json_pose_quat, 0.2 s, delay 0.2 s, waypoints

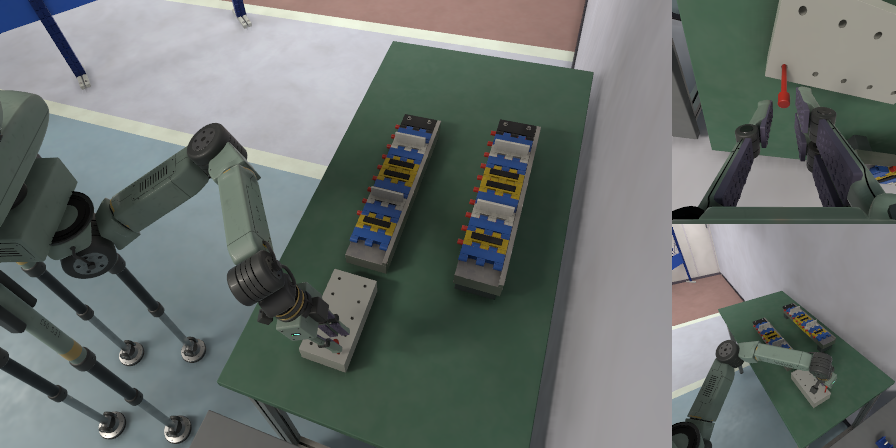R 774 -205 121, 42 -3 -91, 8 100 0, 22. Base. Camera 874 -586 1035, -9 58 -81, 100 3 -9
{"arm": {"position": [0.774, -0.205, 0.121], "rotation": [0.215, 0.038, 0.976, -0.008], "gripper": 0.022}, "base": [0.000, 0.000, 0.000]}

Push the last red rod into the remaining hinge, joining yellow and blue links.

{"arm": {"position": [0.774, -0.205, 0.119], "gripper": 0.007}}
